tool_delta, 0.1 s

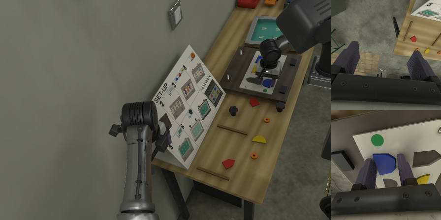R 260 995 932, 0 100 0, -89 0 46, 43. L -167 700 436, 0 100 0, 47 0 88, 94. Base. Camera 1041, -15 75 64, 98 20 0

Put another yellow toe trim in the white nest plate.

R505499482500500502500 B500500500
